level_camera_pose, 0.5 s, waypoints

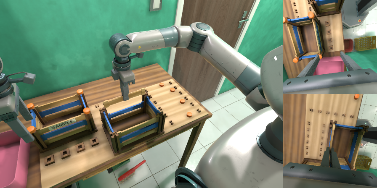R -71 529 550, 1 100 0, 46 0 -89, 6. L -388 475 337, 0 100 0, 46 0 -89, 90. Camera 713, 1 68 73, 100 -1 0
R482632388501600500546500411006 L403619334500600500546500411090

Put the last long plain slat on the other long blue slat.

R482641387501600500546500411000 L403619334500600500547500412090
